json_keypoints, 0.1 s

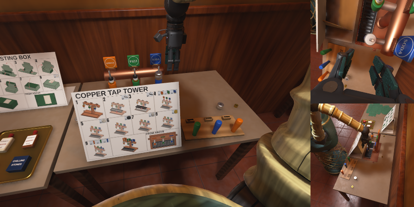R 643 -342 1004, 0 0 -100, 95 -31 0, 53. Base. Camera 126 -33 1322, 66 -29 -69, -40 -92 0
{"arm": {"points": [642.6, -341.7, 1124.1, 608.4, -330.4, 1004.0, 677.8, -353.3, 1004.3]}, "base": [0.0, 0.0, 0.000]}

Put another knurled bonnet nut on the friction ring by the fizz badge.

{"arm": {"points": [622.6, -383.5, 1097.7, 587.6, -375.0, 977.5, 658.4, -393.0, 977.8]}}
